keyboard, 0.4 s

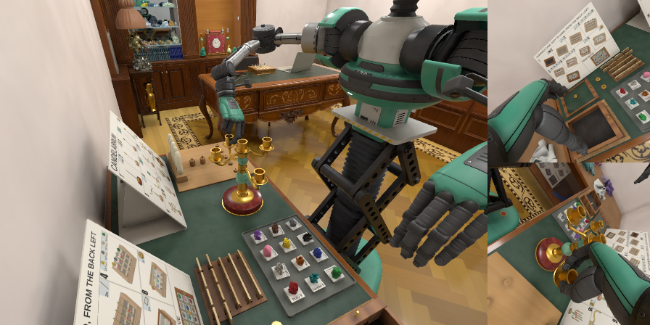R -45 384 766, -24 97 -3, 55 11 -83, 20, tips 16 30 124, 23 63 125, 6 67 124, -10 43 56, -22 41 51. L 263 264 242, 0 100 -1, 91 0 41, 96, tips 15 12 123, 21 -106 124, 4 -106 125, -13 -107 122, -28 -104 102. Base. Camera 579, 0 53 85, 100 0 0

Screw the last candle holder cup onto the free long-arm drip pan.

R> d2 s3 e37 x15 thumb 0 5 -2 index 0 -3 -1 middle 0 -3 -1
